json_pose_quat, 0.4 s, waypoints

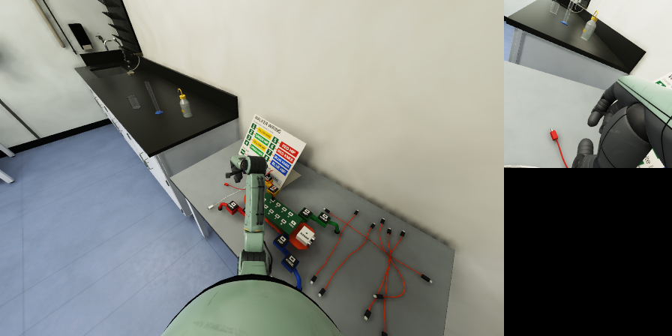R 706 88 149, 13 20 -97, 94 30 19, 12, tips 23 34 128, 23 78 130, 8 53 89, -13 48 79. Base. Head 0 44. Camera 112 0 772, 72 0 -69, 0 -100 0
{"arm": {"position": [0.706, 0.088, 0.149], "rotation": [0.005, -0.579, -0.806, -0.121], "gripper": 0.012, "thumb": [0.023, 0.034, 0.128], "index": [0.023, 0.078, 0.130], "middle": [0.008, 0.053, 0.089], "ring": [-0.013, 0.048, 0.079]}, "base": [0.000, 0.000, 0.000], "head": [0.000, 0.767]}

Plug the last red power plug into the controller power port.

{"arm": {"position": [0.722, 0.110, 0.096], "rotation": [0.108, -0.736, -0.646, -0.173], "thumb": [0.023, 0.034, 0.129], "middle": [0.008, 0.052, 0.089]}}
